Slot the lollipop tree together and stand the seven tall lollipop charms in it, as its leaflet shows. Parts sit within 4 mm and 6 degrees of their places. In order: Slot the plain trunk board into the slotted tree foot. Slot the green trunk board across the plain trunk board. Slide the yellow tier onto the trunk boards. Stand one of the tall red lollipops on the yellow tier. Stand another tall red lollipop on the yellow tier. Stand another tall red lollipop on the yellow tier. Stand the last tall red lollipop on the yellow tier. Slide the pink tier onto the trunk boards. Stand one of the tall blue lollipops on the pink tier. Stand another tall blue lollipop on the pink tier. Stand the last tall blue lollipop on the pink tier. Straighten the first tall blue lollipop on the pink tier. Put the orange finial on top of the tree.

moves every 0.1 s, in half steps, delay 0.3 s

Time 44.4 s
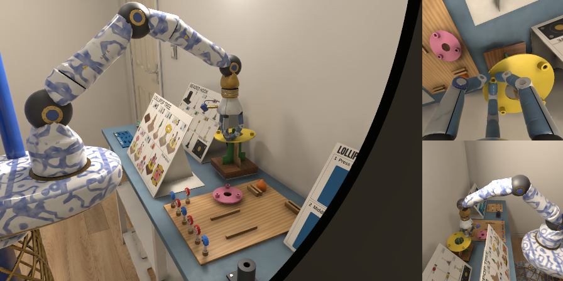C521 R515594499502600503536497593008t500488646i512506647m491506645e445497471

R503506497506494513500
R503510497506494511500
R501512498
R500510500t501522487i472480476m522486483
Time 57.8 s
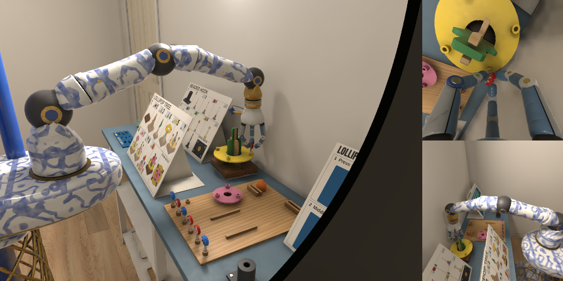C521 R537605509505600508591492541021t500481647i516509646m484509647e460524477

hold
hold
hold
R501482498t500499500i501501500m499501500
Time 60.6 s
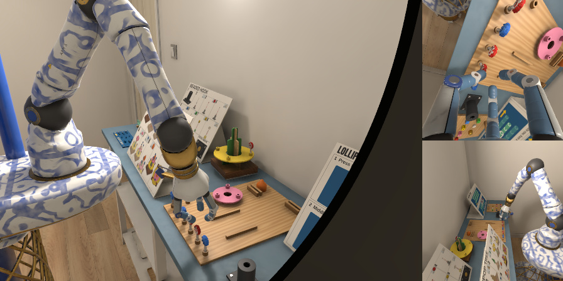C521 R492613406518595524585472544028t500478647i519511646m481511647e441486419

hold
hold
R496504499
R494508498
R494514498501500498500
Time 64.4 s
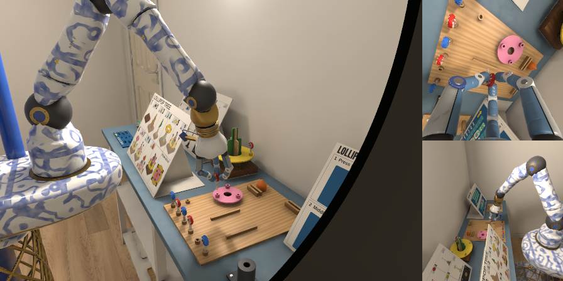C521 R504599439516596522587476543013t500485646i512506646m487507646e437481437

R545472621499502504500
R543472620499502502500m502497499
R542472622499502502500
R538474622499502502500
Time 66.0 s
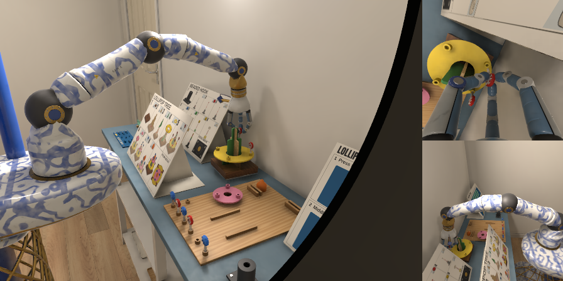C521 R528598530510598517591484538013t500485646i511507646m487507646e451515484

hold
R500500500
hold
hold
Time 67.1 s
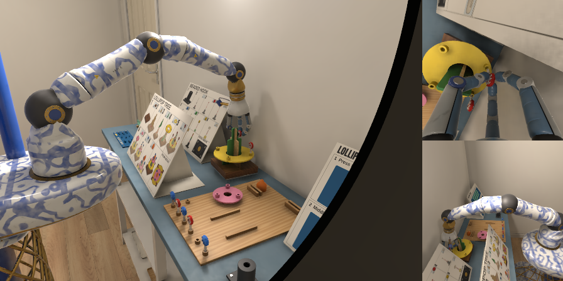C521 R527602531513598516591482538013t500485646i512506646m487507646e450516485

R500508500
R500508500
R500508500
R500506500m502497499
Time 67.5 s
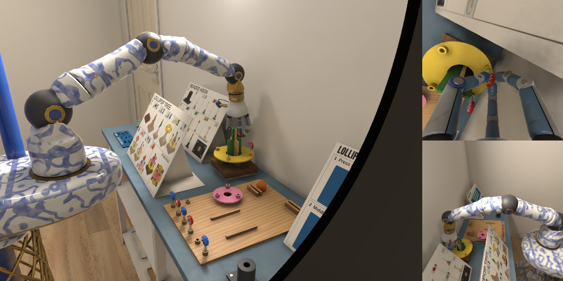C521 R527603531513598516591482538013t500485646i512506646m487507646e450516486

R500504500
R500502500
R500502500
hold
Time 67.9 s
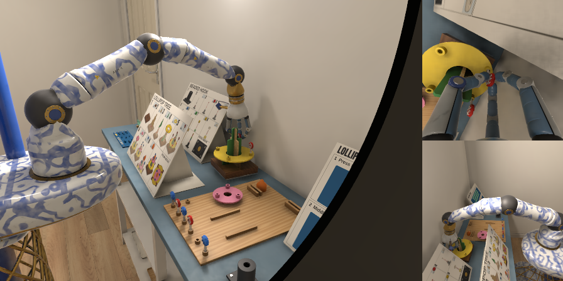C521 R527605531513598516591482538013t500485646i512506646m487507646e450517486

hold
hold
Rt500502499i499499499m501499499
Rt500501500i499500500m501500500
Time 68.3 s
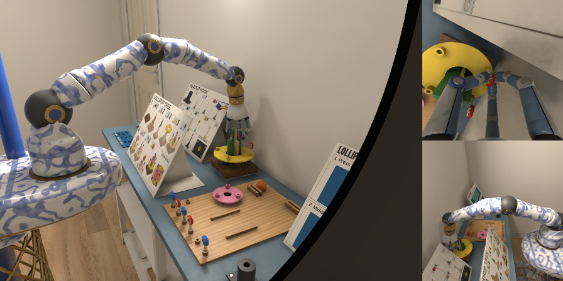C521 R527605531513598516591482538013t500485646i512506646m487507646e451517486

Rt500499500i501501500m499501500
Rt500498500i502501500m498501500
Rt500497500i503501500m497501500
hold
Ri503502500m498501500
Rt500499500m499501500
Ri502502500m499501500
Rt500499500m499501500
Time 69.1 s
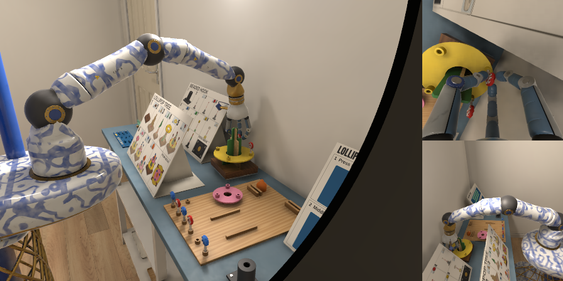C521 R527605531513598516591482538018t500482646i514507646m485508646e451517486

hold
hold
hold
hold
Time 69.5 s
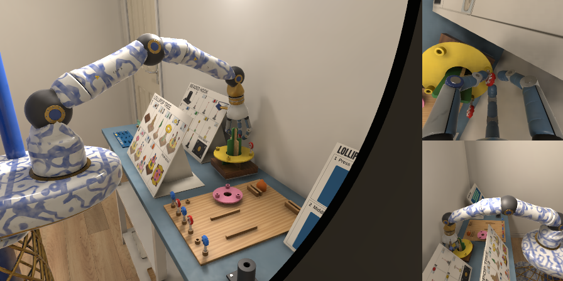C521 R527605531513598516591482538022t500481646i517510646m483509646e451517486

R500478500t500498500i502501500m499501500
R500458500
R498442499
R499440497m499501500
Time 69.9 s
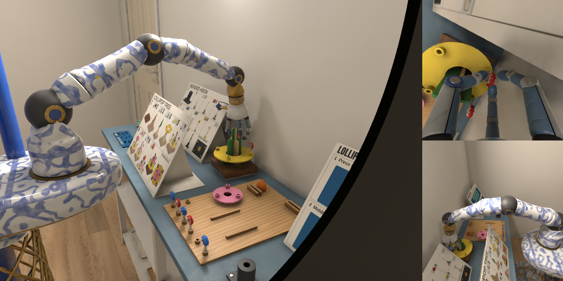C521 R527605531513598516591482538023t500480646i517510646m483509646e451517486

R496438488499502502500e484474496
R489444472499508502500e481464493
R477446450499512504500
R465450424498516506500
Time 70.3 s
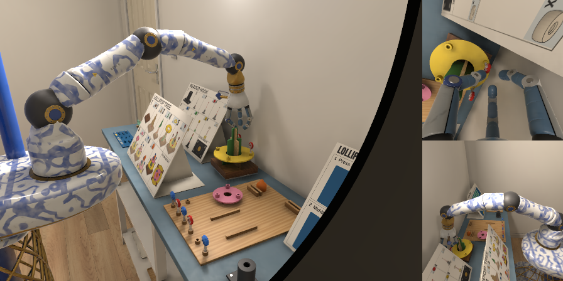C521 R527593531513598516591482538027t500478646i519511646m482511646e449513484

R458474400499522508500
R456502384499526508500
R457520374496528509500
R460526372496530509500
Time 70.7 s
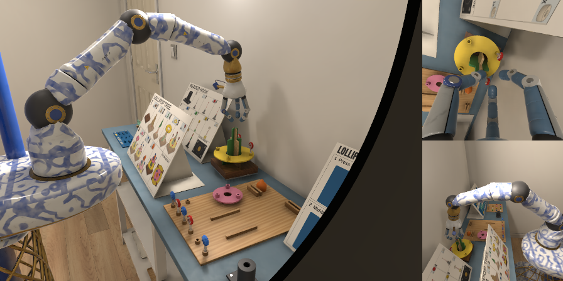C521 R521582518512598514594484529027t500478646i519511646m481511646e442501480

R461530375496532509500
R461532375496532509500
R461532375496532509500
R461532375494532509500
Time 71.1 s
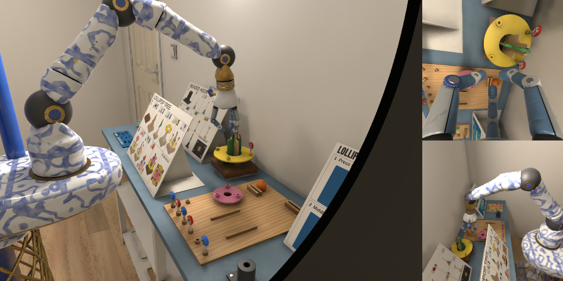C521 R513586491510599511599489508027t500478646i519511646m481511646e436489470

R459534374494534509500e501492477
R458534378495532507500
R453534380495530507500
R450536381495530507500
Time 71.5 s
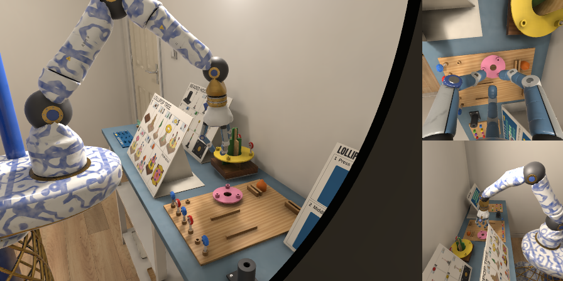C521 R504593464506600507599495484027t500478646i519511646m481511646e434484462

R448538381495528507500
R450540388496524505500
R453544400497520503500
R461548418495518502500
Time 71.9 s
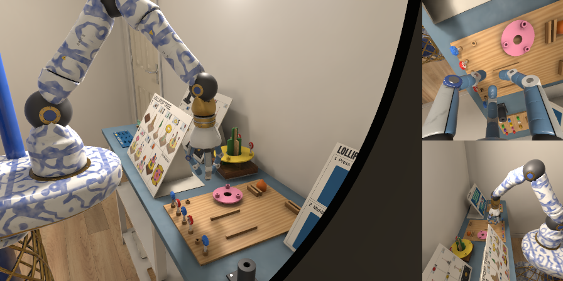C521 R494601437503600503592499462027t500478646i519511646m481511646e436483455

R474544445497512503500
R489534474497506501500
R497518492
R498506499
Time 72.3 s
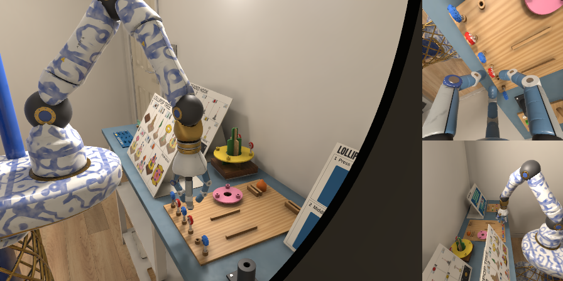C521 R485611417501600501586500448027t500478646i519511646m481511646e441485447

hold
hold
hold
R501508503
R503518503t500502500i499499500m502499500
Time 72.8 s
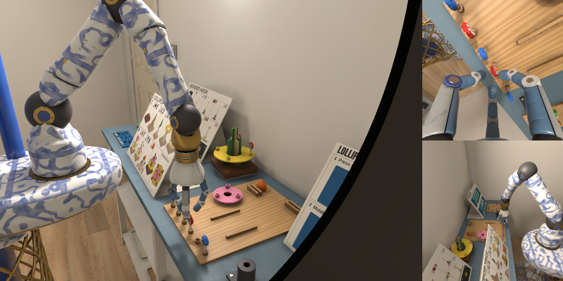C521 R484614415500600500585500447027t500478646i519511646m481511646e444487445

R502526501t500502499i498499499m503498499
R502528501t500504498i496498498m505497498
R502522501t500500501i501500500m500500501
R500516500t500502499i497498499m503498499
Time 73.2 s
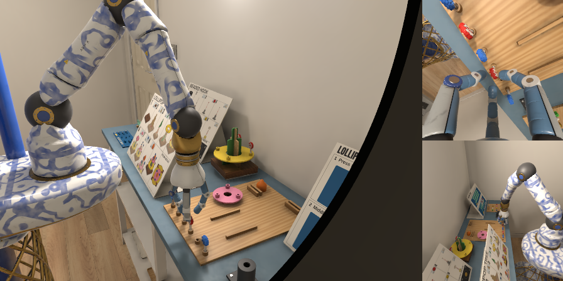C521 R484617415500600500585500447026t500479646i518510646m482511646e446488445

R500508500t500502500m502499499
R500502500t500499500i502501501m499500500
Rt500502500i499500500m502499499
Rt500500501i501501502m499501502
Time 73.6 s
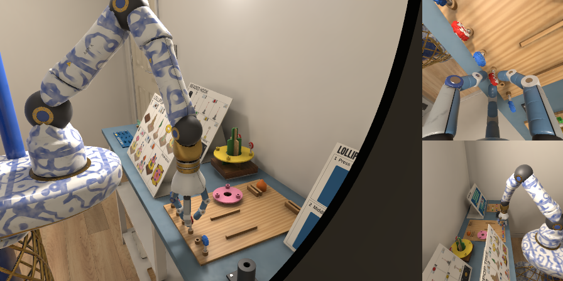C521 R484622415500600500585500447021t500481646i516509645m485509646e449491444

Rt500503501i498499501m502499501
Rt500503501i498499501
Rt500504500i496498500m504498500
Rt500505500i496498500m504498500
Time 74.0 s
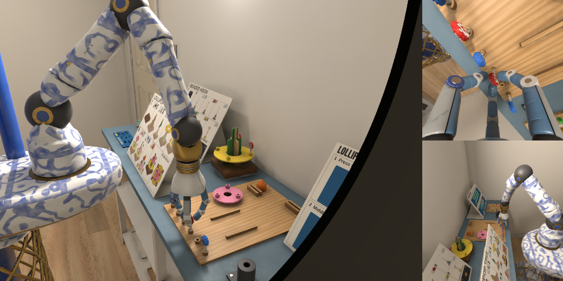C521 R484622415500600500585500447019t500483646i516509646m485509646e449491444

Rt500505500i496497500m504498500
Rt500502499i497498499m502498499
Rt500503498i495497497m505497497
hold
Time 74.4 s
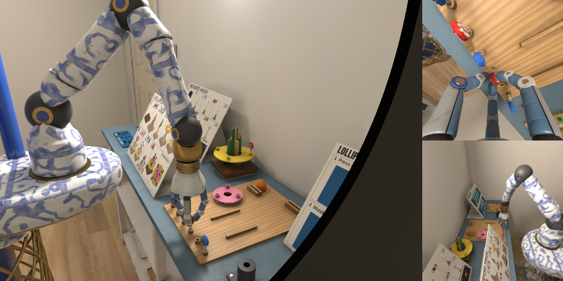C521 R484622415500600500585500447014t500486647i514508647m487507647e449491444

Rt500503498m504498497
hold
hold
hold
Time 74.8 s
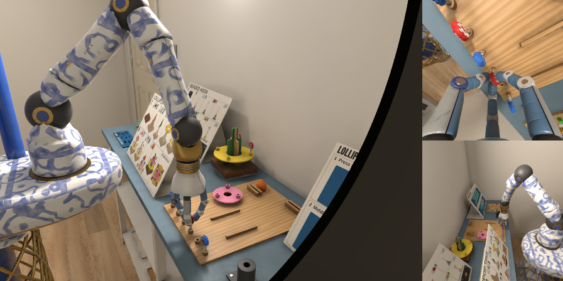C521 R484622415500600500585500447012t500487647i513508647m488506646e449491444

R500484500
R501466503
R505454515
R512450530
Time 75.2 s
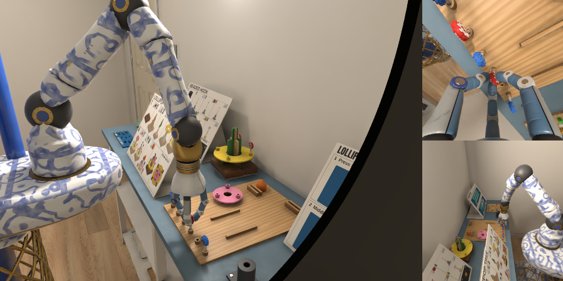C521 R484621415500600500585500447012t500487646i513508646m488506646e449491444

R524444563501502503500
R534442593e463486561
R540452612500504500500e468494565
R543466620e478502560
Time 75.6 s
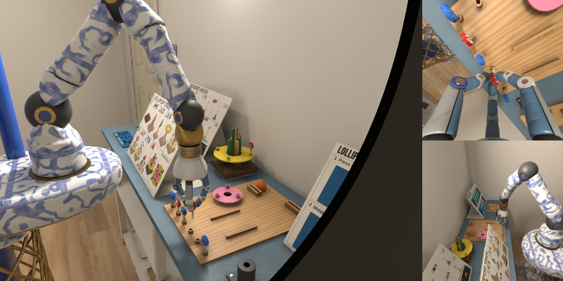C521 R486611420501600500585499447012t500487646i513508646m488506646e443486447

R546474628501504498500m504499499e487510559
R546478630
R544480629503504499500
R544482627503504499500
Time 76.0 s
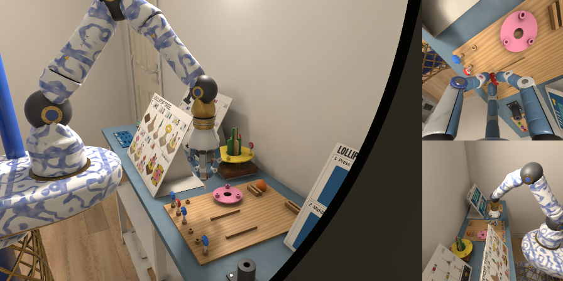C521 R495602445501600500584499445012t500487646i513508646m488506646e436485460

R546486628503504499500
R545490625
R541498615501502496500
R536508600
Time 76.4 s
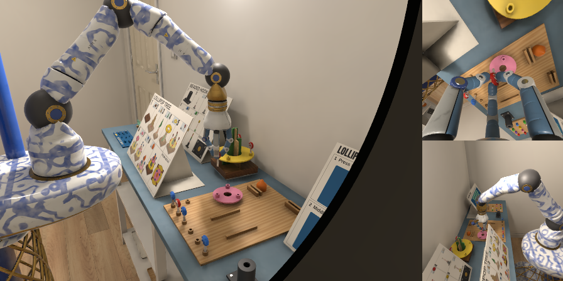C521 R505597473501600501582499442012t500487646i513508646m488507646e435490473

R524520565
R512526530503502499500
R505518509
hold
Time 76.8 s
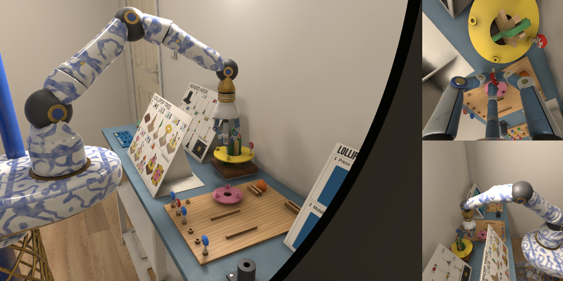C521 R513598497502600501581499441012t500487646i513508646m488507646e438499483

R501500498
hold
hold
R501500498497500497500
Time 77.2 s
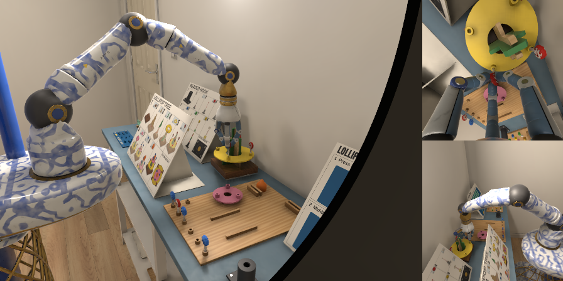C521 R514601499502600501580499440012t500487646i513508646m488507646e440503485

R499502497495502496500
R498502499494502498500
R500504500496502499500
R501504498
